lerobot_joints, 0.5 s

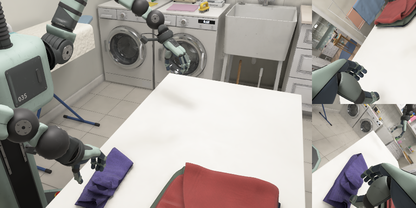R joints 136 44 34 114 19 -32 -97, 434 -148 95, -1 0 -100, 9 100 0, 45, tips 12 10 104, 18 68 105, 3 68 105, -11 68 102. L joints 167 25 -18 109 -3 -20 -38, 497 370 196, 0 1 -100, -99 16 0, 49, tips 12 -8 105, 18 -70 106, 3 -70 105, -11 -71 102. Torso joints 647. Base. Camera 825 -594 640, -34 79 -51, 92 39 -1
{"right_j1.pos": 135.5, "right_j2.pos": 43.7, "right_j3.pos": 34.0, "right_j4.pos": 113.8, "right_j5.pos": 19.2, "right_j6.pos": -31.5, "right_j7.pos": -96.8, "right_grip.pos": 56, "right_thumb_x.pos": 12.5, "right_thumb_y.pos": 10.3, "right_thumb_z.pos": 103.9, "right_index_x.pos": 17.6, "right_index_y.pos": 67.7, "right_index_z.pos": 105.3, "right_middle_x.pos": 3.0, "right_middle_y.pos": 67.9, "right_middle_z.pos": 105.0, "right_ring_x.pos": -10.6, "right_ring_y.pos": 68.3, "right_ring_z.pos": 102.1, "left_j1.pos": 167.3, "left_j2.pos": 25.4, "left_j3.pos": -18.3, "left_j4.pos": 109.0, "left_j5.pos": -3.2, "left_j6.pos": -19.6, "left_j7.pos": -37.6, "left_grip.pos": 61, "left_thumb_x.pos": 12.5, "left_thumb_y.pos": -8.3, "left_thumb_z.pos": 104.6, "left_index_x.pos": 17.7, "left_index_y.pos": -70.4, "left_index_z.pos": 105.5, "left_middle_x.pos": 3.0, "left_middle_y.pos": -70.4, "left_middle_z.pos": 105.4, "left_ring_x.pos": -10.7, "left_ring_y.pos": -70.8, "left_ring_z.pos": 102.1, "t1.pos": 647.0, "forward.pos": 0.0, "left.pos": 0.0, "turn_left.pos": 0.0}

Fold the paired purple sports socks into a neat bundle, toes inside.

{"right_j1.pos": 131.8, "right_j2.pos": 36.9, "right_j3.pos": 40.8, "right_j4.pos": 114.9, "right_j5.pos": 19.6, "right_j6.pos": -25.3, "right_j7.pos": -88.5, "right_grip.pos": 58, "right_thumb_x.pos": 12.6, "right_thumb_y.pos": 10.1, "right_thumb_z.pos": 103.9, "right_index_x.pos": 17.7, "right_index_y.pos": 69.2, "right_index_z.pos": 105.3, "right_middle_x.pos": 3.0, "right_middle_y.pos": 68.9, "right_middle_z.pos": 105.0, "right_ring_x.pos": -10.6, "right_ring_y.pos": 69.8, "right_ring_z.pos": 102.1, "left_j1.pos": 167.4, "left_j2.pos": 25.4, "left_j3.pos": -18.4, "left_j4.pos": 109.0, "left_j5.pos": -3.2, "left_j6.pos": -19.7, "left_j7.pos": -37.6, "left_grip.pos": 62, "left_thumb_x.pos": 12.6, "left_thumb_y.pos": -8.1, "left_thumb_z.pos": 104.5, "left_index_x.pos": 17.7, "left_index_y.pos": -70.2, "left_index_z.pos": 105.5, "left_middle_x.pos": 3.0, "left_middle_y.pos": -70.6, "left_middle_z.pos": 105.4, "left_ring_x.pos": -10.7, "left_ring_y.pos": -70.6, "left_ring_z.pos": 102.1, "t1.pos": 646.7, "forward.pos": 0.1, "left.pos": 0.2, "turn_left.pos": 0.0}
